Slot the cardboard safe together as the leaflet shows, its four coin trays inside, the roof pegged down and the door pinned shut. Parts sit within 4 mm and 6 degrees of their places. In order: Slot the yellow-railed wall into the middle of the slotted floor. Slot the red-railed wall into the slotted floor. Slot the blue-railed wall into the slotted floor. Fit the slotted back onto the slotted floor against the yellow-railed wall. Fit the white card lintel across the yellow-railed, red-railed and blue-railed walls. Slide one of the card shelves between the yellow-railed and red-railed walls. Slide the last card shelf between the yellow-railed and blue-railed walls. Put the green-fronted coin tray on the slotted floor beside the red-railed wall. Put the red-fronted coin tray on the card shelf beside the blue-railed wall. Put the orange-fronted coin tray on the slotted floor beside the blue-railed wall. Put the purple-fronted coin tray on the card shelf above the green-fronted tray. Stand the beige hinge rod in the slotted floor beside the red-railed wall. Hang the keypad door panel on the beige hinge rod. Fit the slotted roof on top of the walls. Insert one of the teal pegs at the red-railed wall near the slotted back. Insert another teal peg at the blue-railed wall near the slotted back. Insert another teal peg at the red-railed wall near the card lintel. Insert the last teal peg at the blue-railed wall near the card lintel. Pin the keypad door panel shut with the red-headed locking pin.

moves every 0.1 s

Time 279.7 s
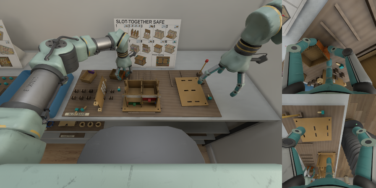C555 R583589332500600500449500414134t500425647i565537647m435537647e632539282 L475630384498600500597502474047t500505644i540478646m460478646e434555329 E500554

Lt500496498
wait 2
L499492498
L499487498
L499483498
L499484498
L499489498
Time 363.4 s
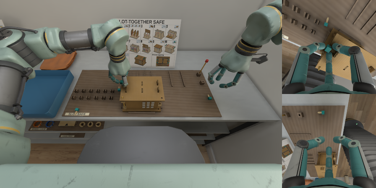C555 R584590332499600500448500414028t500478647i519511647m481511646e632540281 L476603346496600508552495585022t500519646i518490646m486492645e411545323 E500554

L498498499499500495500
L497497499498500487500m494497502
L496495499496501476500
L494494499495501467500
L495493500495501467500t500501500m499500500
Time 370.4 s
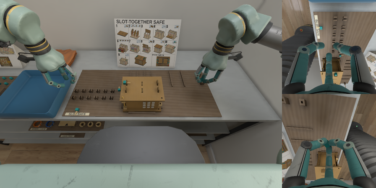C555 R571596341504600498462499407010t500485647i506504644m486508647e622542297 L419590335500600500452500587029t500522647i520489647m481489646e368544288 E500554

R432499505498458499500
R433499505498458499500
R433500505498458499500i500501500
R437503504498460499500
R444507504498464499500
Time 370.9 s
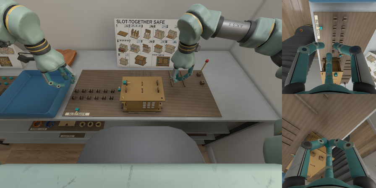C555 R542596344507600497524496403010t500485647i506505644m486509647e601538314 L419590335500600500452500587029t500522647i520489647m481489646e368544288 E500554

R461512502499475500500i500499500
R479516500
R494513499500495501500
hold
hold
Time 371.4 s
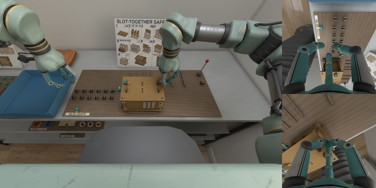C555 R532602345508600498546494411010t500485647i507504644m486509647e592540319 L419590335500600500452500587029t500522647i520489647m481489646e368544288 E500554

R501500499
hold
hold
hold
R502499499
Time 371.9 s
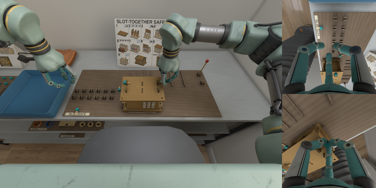C555 R532602345508600498545495411010t500485647i507504644m486509647e592541319 L419590335500600500452500587029t500522647i520489647m481489646e368544288 E500554

hold
hold
L501498499
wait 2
R501500498
R499501497
R497502497500500501500
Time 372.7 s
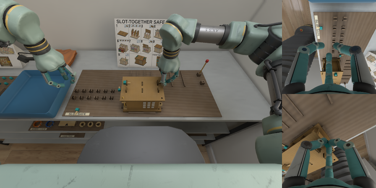C555 R532602345508600498545495411010t500485647i507504644m486509647e592541319 L419589335500600500452500587029t500522647i520489647m481489646e368544288 E500554

R495501497
R495500498500500502500
R495499499500500502500
R495499499500500503500
R494499499
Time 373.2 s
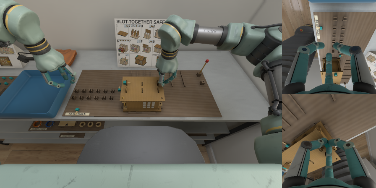C555 R529603345505600498545496411010t500485647i507504644m486509647e592542320 L419589335500600500452500587029t500522647i520489647m481489646e368544288 E500554

R494500499500500502500
R493500499
R493500499500500502500
R495499498
hold
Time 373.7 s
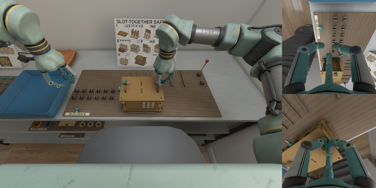C555 R526603345503600498546497411010t500485647i507504644m486509647e590543321 L419589335500600500452500587029t500522647i520489647m481489646e368544288 E500554

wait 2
R501499499
R500499499
R499499499500498500500
R499499499
R499499499500497500500
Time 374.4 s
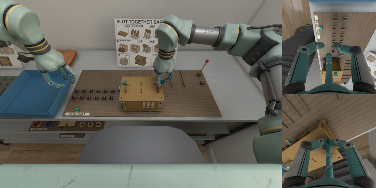C555 R525603345503600498547497412010t500485647i507504644m486509647e590543321 L419589335500600500452500587029t500522647i520489647m481489646e368544288 E500554

Rt500505498m507491495
hold
hold
Rt500504498m504494497
Rt500501500m501499500
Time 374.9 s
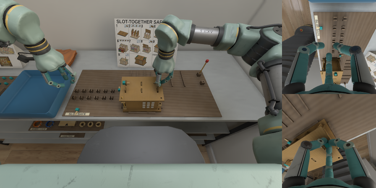C555 R525603345503600498548497412010t500485647i507504644m486509647e589543321 L419589335500600500452500587029t500522647i520489647m481489646e368544288 E500554

Rt500499500i501501500m499501500
Rt500498500i502501500m498501500
Rt500496499i504502500m497501499
Rt500494500i507504501m496502500
Rt500494500i508505502m495502500
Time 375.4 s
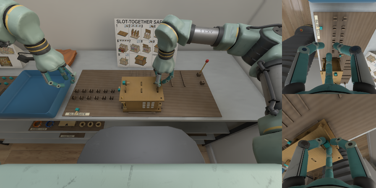C555 R525603345503600498548497412020t500480646i512507644m483510647e589543321 L419589335500600500452500587029t500522647i520489647m481489646e368544288 E500554

R501499499t500497500i507504502m495502500
R502496499 L503500500500499500500
R503488499501501500500i503502501m496502500 L510506503500496499500
R510480497501505500500 L519513508500493498500
R527479494501514500500m501500500 L531521514500488497500
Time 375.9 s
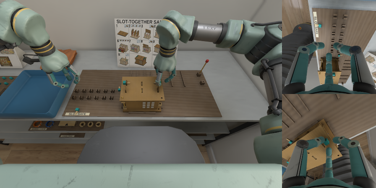C555 R527599344503600498546497411029t500478646i518510646m478512646e590541320 L422593337501600500447501585029t500522647i520489647m481489646e370546290 E500554

R546483490501523501500m503499500 L540527518500485497500
R560488488501529501500 L546532521499482497500
R566489486501532501500 L549535522499480496500
R567489486501533500500 L550536523500479496500
R566489485501533500500 L549536523500479496500
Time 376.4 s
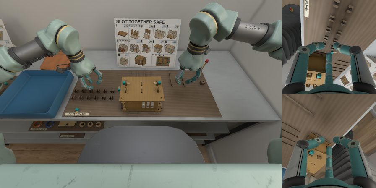C555 R552594339501600499503499400027t500478646i518511646m481511646e610540308 L442607346506600499426505567029t500522647i520489647m481489646e381557303 E500554

R566490485501533500500 L549536523500480495500
R565490485500533500500 L548536523500480495500
R562491486500532501500 L546534521500481496500
R555492488500528500500 L541530519500483496500
R543493490501522500500 L532524515500487497500
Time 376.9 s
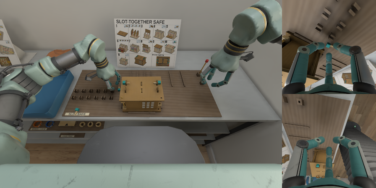C555 R578591334500600500458499409027t500478646i518511646m481511646e628541288 L462622356512599501411511544029t500522647i520489647m481489646e396571313 E500554

R530494493501516500500 L522517510500490498500e523520508
R516496495 L511508505
hold
hold
L499499499
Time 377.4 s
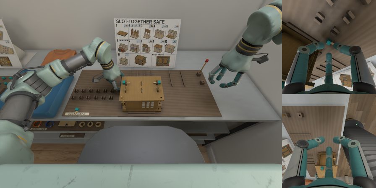C555 R584589332499600500448500414027t500478646i518511646m481511646e633541281 L466625358513599502408512538029t500522647i520489647m481489646e402575315 E500554

hold
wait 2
R498498499
R497498499
hold
hold
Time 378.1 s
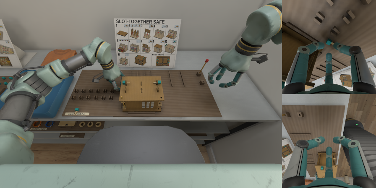C555 R584589332500600500449500414027t500478646i518511646m481511646e632541282 L466625358513599502408512538029t500522647i520489647m481489646e402575315 E500554

hold
L500508499
L500516500501499500500
L500522500
L500520500
L500514499
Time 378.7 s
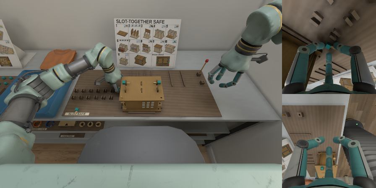C555 R584589332500600500449500414027t500478646i518511646m481511646e632541282 L466632358513599503408512537029t500522647i520489647m481489646e403579314 E500554

hold
hold
Lt500497500i496502499m503502500
Lt500496500i495503499m504502500
L500501498499500499500i495503500m504502500
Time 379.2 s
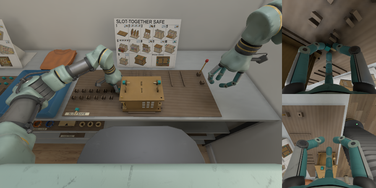C555 R584589332500600500449500414027t500478646i518511646m481511646e632541282 L466633359513599503408511537023t500519646i517490646m483490646e403580314 E500554

Li499501500m502501500
Lt500498499i496502498m504502498
Lt500495499i494504497m507504497
L499500498
L499495498t500496499
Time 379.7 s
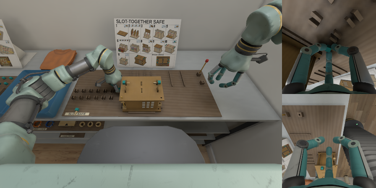C555 R584589332500600500449500414027t500478646i518511646m481511646e632541282 L467633359514599502408512537015t500516646i513492645m487492645e403580314 E500554

L499490498m504502498
L499486499
L499485499
L499489499
hold
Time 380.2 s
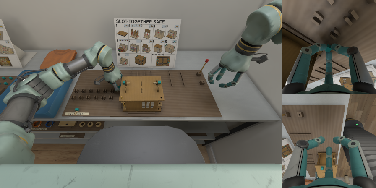C555 R584589332500600500449500414027t500478646i518511646m481511646e632541282 L466629358514599502408512537015t500516646i513492646m487492645e402578314 E500554

hold
hold
L500488499
L500477499
L500460499
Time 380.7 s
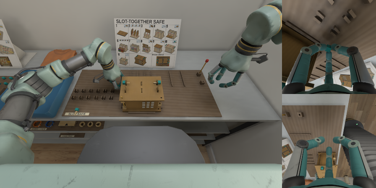C555 R584589332500600500449500414027t500478646i518511646m481511646e632541282 L467624358514599502408512537015t500516646i513492646m487492645e402576315 E500554

L499449499
L499439498500502500500
L500436496500506500500
L502438490500519501500
L504444484500533502500
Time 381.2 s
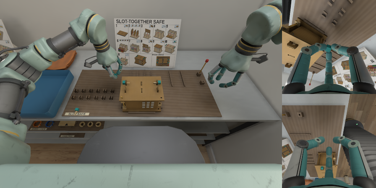C555 R584589332500600500449500414027t500478646i518511646m481511646e632541282 L467599357514599501413511548015t500516646i513492646m487492645e402560318 E500554

L505458479500545502500
L506472476499552502500
L507485475499555502500
L507492475499556502500
L507496475499556502500e511485505
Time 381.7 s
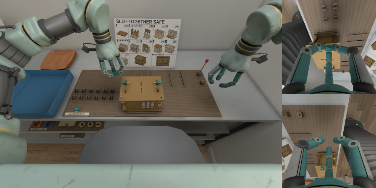C555 R584589332500600500449500414027t500478646i518511646m481511646e632541282 L470590347507599492471510595015t500516646i513492646m487492645e403545320 E500554

L507499474499556503500e512486505
L507503474500556503500t500496498m503502499
L507506474500555502500
L506515477499549502500
L505524481499540501500
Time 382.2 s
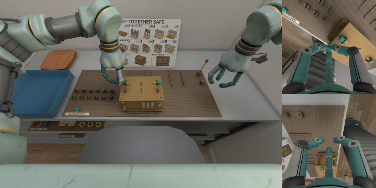C555 R584589332499600500449500414027t500478646i518511646m481511646e632541282 L472593336495599490548511587015t500515646i513492645m487492646e408540322 E500554

L503528488500525501500
L501526494500512500500
L499516498
hold
hold
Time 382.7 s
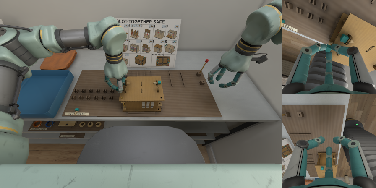C555 R584589332500600500449500414027t500478646i518511646m481511646e632541282 L473601334493599491561511578015t500515646i513492645m487492646e409544323 E500554

hold
hold
L499500499500501500500
L500501499500502499500
L501502499500503499500
L502501499
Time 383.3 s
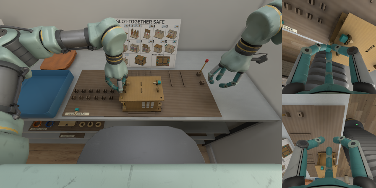C555 R584589332500600500449500414027t500478646i518511646m481511646e632541282 L473602334494599491563511577015t500515646i513492645m487492646e409544323 E500554

L503501498500501499500
L504500498
L504499499500500498500
L503499499500500497500
hold
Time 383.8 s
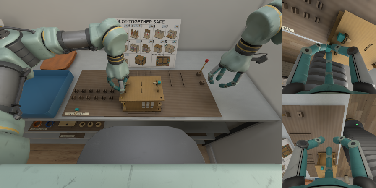C555 R584589332499600500449500414027t500478646i518511646m481511646e632541282 L475602334496599491563510577015t500515646i513492646m487492646e409545323 E500554

hold
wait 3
Lt500498499i498502499m502501499
Lt500499500i499500500m501500500
Lt500501500i501499500m499499500
Lt500503500i503499500m497499500
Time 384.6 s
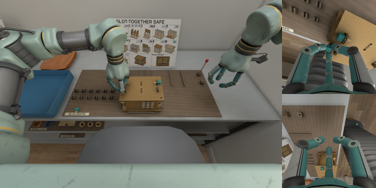C555 R584589332500600500449500414027t500478646i518511646m481511646e632541282 L475603334497600491563509577017t500516646i514491646m486492646e409546323 E500554

Lt500504500i504498500m496498500
hold
Lt500503500m497498500
Li502499500
L499498499501499496500t500502500
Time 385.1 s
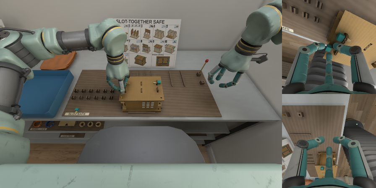C555 R584589332499600500449500414027t500478646i518511646m481511646e632541282 L475602334497600491563509577027t500521646i518489646m482489646e409546323 E500554

L498497498502496489500m499500501
L496496498503492479500t500501501i501500501m499500501
L495495497504488470500
L495495497504488468500
L498496498504490474500
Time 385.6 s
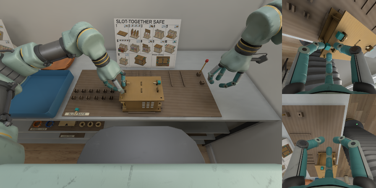C555 R584589332500600500449500414027t500478646i518511646m481511646e632541282 L476601334532595497552485584029t500523647i519489647m480489647e394557314 E500554

L503496499503493483500
L509498499501496491500
L511498499
L510499499500500499500
L506499499
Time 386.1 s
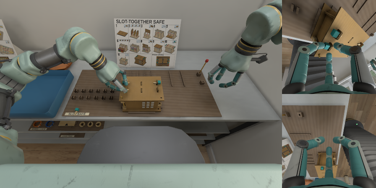C555 R584589332499600500449500414027t500478646i518511646m481511646e632541282 L479601334542591500546479586029t500523647i519489647m480489647e390564310 E500554

L503499499
hold
hold
hold
L494491499
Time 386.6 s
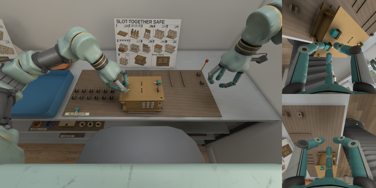C555 R584589332500600500449500414027t500478646i518511646m481511646e632541282 L480600334542591500546479586029t500523647i519489647m480489647e391564311 E500554

L487484498500499501500
L472482496499497504500
L458487493498494507500
L446493491498491510500
L440497490498490511500
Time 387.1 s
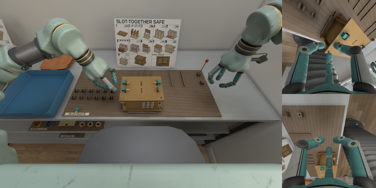C555 R584589332499600500449500414027t500478646i518511646m481511646e632541282 L465596333534594501541484590029t500523647i519489647m480489647e383558306 E500554

L438498489498489512500
L437499489497489512500
L437499489497489512500
L437499490497490512500
L437500490497490513500
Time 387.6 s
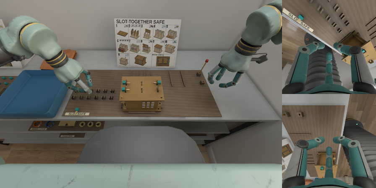C555 R584589332500600500449500414027t500478646i518511646m481511646e632541282 L437596329517598502528493596029t500523647i519489647m480489647e370551291 E500554

L438502490497489513500
L442512490498490512500
L448524491498491511500
L461539493499493508500
L475550496499496505500i500499500
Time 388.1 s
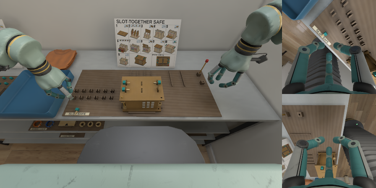C555 R584589333500600500449500414027t500478646i518511646m481511646e633541282 L415605326502600501515499599029t500523647i519489647m480489647e362550279 E500554

L488555497
L496553498
L500542499
L501531499
L501517499
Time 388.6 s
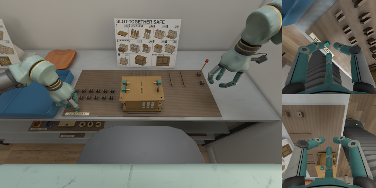C555 R584589332500600500449500414027t500478646i518511646m481511646e632541282 L412625326500600500515500599029t500523647i519488647m480489647e362558277 E500554

hold
hold
hold
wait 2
L500507499500500501500
L501515499
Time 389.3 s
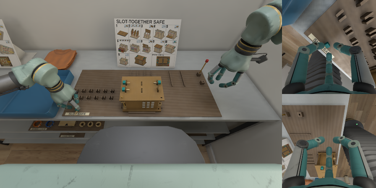C555 R584589333500600500449500414027t500478646i518511646m481511646e632541282 L413627326500600500515500599029t500523647i519488647m480489647e362559277 E500554

L501521498
L501520498
L501513499
L500506499
L500501499500500500500
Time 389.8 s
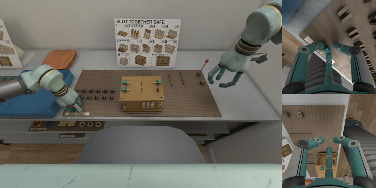C555 R584589333500600500449500414027t500478646i518511646m481511646e632541282 L413633326500600500515500599029t500522647i519488647m481489647e363562278 E500554

Lt500495500i496503500m504502500
Lt500494500m505503500
Lt500494500i495503500
Lt500494500i495503500m505503500
Lt500494500i495503500m505503500
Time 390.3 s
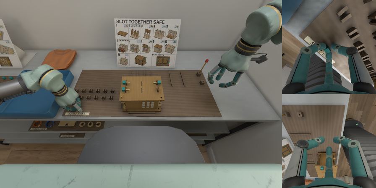C555 R584589333500600500449500414027t500478646i518511646m481511646e632541282 L413633326500600500515500599017t500514647i515491647m485492647e363562278 E500554

Lt500494500i499501500m501500500
Lt500494499
Lt500494499i500500499
Lt500495500
Lt500499499i495503498m505502498
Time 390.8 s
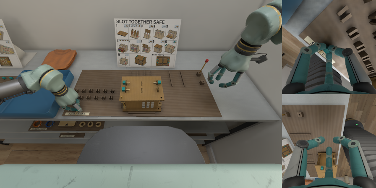C555 R584589333500600500449500414027t500478646i518511646m481511646e632541282 L413633326500600500515500599011t500506647i515491647m485492647e363562278 E500554

Lt500497497i491505496m509505496
hold
L500499499i492503497m508504497
L500495500t500498499
L500489500m508502497
